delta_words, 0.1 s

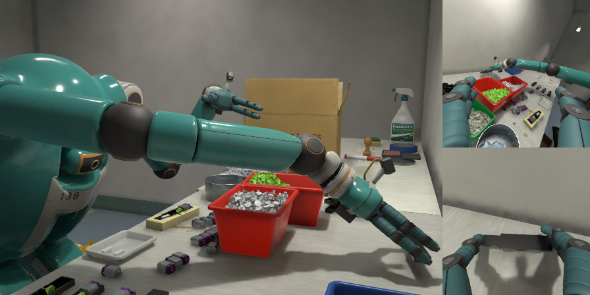R 329 271 711, 79 60 -14, -12 -8 -99, 102, tips 0 -63 146, 12 48 148, -12 62 146. L 27 70 1153, 21 7 -97, -94 -27 -22, 126, tips 0 75 145, 12 -74 147, -12 -74 147. Camera 316, 0 16 99, 100 0 0

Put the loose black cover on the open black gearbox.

R up 5 tipaway 0 close 13t500503500i500505499m500490501 L right 0
